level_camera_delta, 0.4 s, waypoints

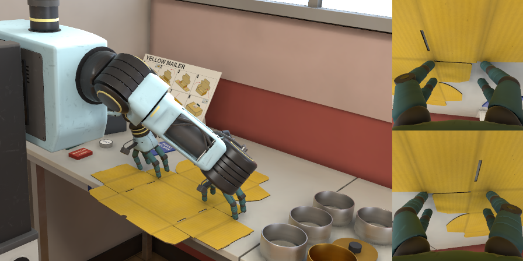R 120 716 1345, 14 95 28, -73 -9 68, 103, tips 18 -60 131, 19 59 131, -19 59 131, -19 -59 131. L -104 716 1569, 29 95 15, -68 10 72, 80, tips 19 48 131, 19 -48 131, -19 -48 131, -19 48 131. Base. Camera 1520, 2 35 94, 100 -6 0

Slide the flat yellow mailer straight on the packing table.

R460501501500492502497t501503501i500500500m500500500r500499500 L445503486499493500502t501502500i500500500m500500500r500500500 B500500500
